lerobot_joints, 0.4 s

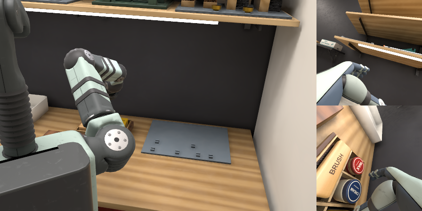R joints 125 -3 -52 90 -50 6 -24, 586 -400 893, 11 -31 -95, 93 36 0, 81, tips 12 -10 103, 20 89 104, 5 88 105, -8 34 55. L joints 143 63 41 111 -17 -3 -4, 541 140 1187, 17 -97 -14, -91 -10 -41, 81, tips 13 10 103, 18 -89 104, 3 -89 105, -11 -90 102. Torso joints 628. Base. Camera -529 33 1496, 76 -48 -43, -52 -86 4
{"right_j1.pos": 124.7, "right_j2.pos": -3.4, "right_j3.pos": -51.9, "right_j4.pos": 89.7, "right_j5.pos": -49.8, "right_j6.pos": 5.9, "right_j7.pos": -24.1, "right_grip.pos": 100, "right_thumb_x.pos": 12.4, "right_thumb_y.pos": -10.3, "right_thumb_z.pos": 103.2, "right_index_x.pos": 19.7, "right_index_y.pos": 89.0, "right_index_z.pos": 104.3, "right_middle_x.pos": 5.3, "right_middle_y.pos": 87.5, "right_middle_z.pos": 105.3, "right_ring_x.pos": -8.3, "right_ring_y.pos": 33.8, "right_ring_z.pos": 55.1, "left_j1.pos": 142.7, "left_j2.pos": 62.6, "left_j3.pos": 41.2, "left_j4.pos": 111.2, "left_j5.pos": -17.1, "left_j6.pos": -3.0, "left_j7.pos": -3.9, "left_grip.pos": 100, "left_thumb_x.pos": 12.6, "left_thumb_y.pos": 10.3, "left_thumb_z.pos": 103.3, "left_index_x.pos": 17.8, "left_index_y.pos": -89.0, "left_index_z.pos": 104.3, "left_middle_x.pos": 3.3, "left_middle_y.pos": -89.5, "left_middle_z.pos": 105.3, "left_ring_x.pos": -10.6, "left_ring_y.pos": -90.1, "left_ring_z.pos": 102.1, "t1.pos": 628.4, "forward.pos": 0.0, "left.pos": 0.0, "turn_left.pos": 0.0}

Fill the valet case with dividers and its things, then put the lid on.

{"right_j1.pos": 127.5, "right_j2.pos": -3.2, "right_j3.pos": -52.5, "right_j4.pos": 90.9, "right_j5.pos": -52.8, "right_j6.pos": 5.2, "right_j7.pos": -26.6, "right_grip.pos": 98, "right_thumb_x.pos": 12.4, "right_thumb_y.pos": -2.9, "right_thumb_z.pos": 104.2, "right_index_x.pos": 19.7, "right_index_y.pos": 86.0, "right_index_z.pos": 104.9, "right_middle_x.pos": 5.3, "right_middle_y.pos": 85.4, "right_middle_z.pos": 105.1, "right_ring_x.pos": -8.3, "right_ring_y.pos": 33.8, "right_ring_z.pos": 55.1, "left_j1.pos": 142.7, "left_j2.pos": 62.6, "left_j3.pos": 41.2, "left_j4.pos": 111.3, "left_j5.pos": -17.1, "left_j6.pos": -3.0, "left_j7.pos": -3.9, "left_grip.pos": 100, "left_thumb_x.pos": 12.6, "left_thumb_y.pos": 10.3, "left_thumb_z.pos": 103.3, "left_index_x.pos": 17.8, "left_index_y.pos": -89.0, "left_index_z.pos": 104.3, "left_middle_x.pos": 3.3, "left_middle_y.pos": -89.5, "left_middle_z.pos": 105.3, "left_ring_x.pos": -10.6, "left_ring_y.pos": -90.1, "left_ring_z.pos": 102.1, "t1.pos": 628.4, "forward.pos": -0.2, "left.pos": -0.1, "turn_left.pos": 0.0}
